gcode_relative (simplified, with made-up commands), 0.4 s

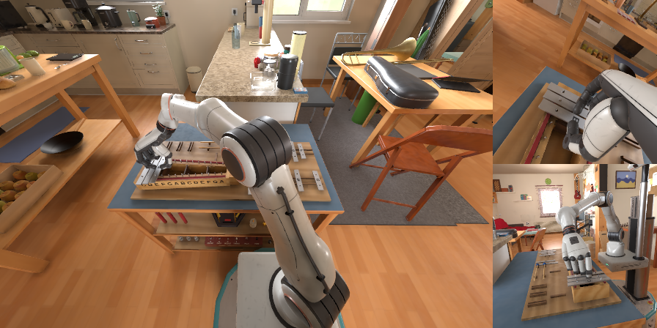R 479 533 809, -16 -1 -99, 3 100 -2, 6, tips 25 47 155, 26 84 156, 9 64 89, -14 61 80, -31 59 72. Base. Head 0 48. Camera 20 158 1348, 67 0 -74, 0 -100 0

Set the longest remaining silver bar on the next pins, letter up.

G91 G1 X0.0 Y0.0 Z0.0 A0.0 B0.0 C0.0 S10.9
M100 (thumb) -0.1 -6.1 1.1
M100 (index) -0.1 6.8 1.0
M100 (middle) 0.0 -1.1 2.0
M100 (ring) 0.3 -1.5 1.0
M100 (little) -0.6 -1.0 1.0
